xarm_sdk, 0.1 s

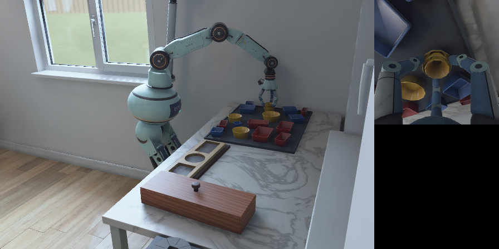R 587 217 61, 2 -3 -100, 90 43 1, 54, tips 0 -35 146, 30 17 146, -31 17 146. Base. Camera 994 -1750 700, -41 84 -36, 90 43 -4
arm.set_servo_cartesian([587.0, 216.7, 61.2, 179.5, 1.8, 115.5])
arm.set_gripper_position(323)
arm.move_thumb(0.0, -35.0, 146.2)
arm.move_index(30.2, 17.1, 146.1)
arm.move_middle(-30.8, 17.0, 146.2)
base.move(0.0, 0.0, 0.0)

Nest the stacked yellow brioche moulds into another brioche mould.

arm.set_servo_cartesian([587.5, 216.3, 62.8, 179.7, 1.5, 115.8])
arm.set_gripper_position(242)
arm.move_thumb(0.0, -34.0, 145.7)
arm.move_index(29.2, 16.1, 145.6)
arm.move_middle(-29.9, 16.5, 145.7)
base.move(0.1, 0.1, 0.0)
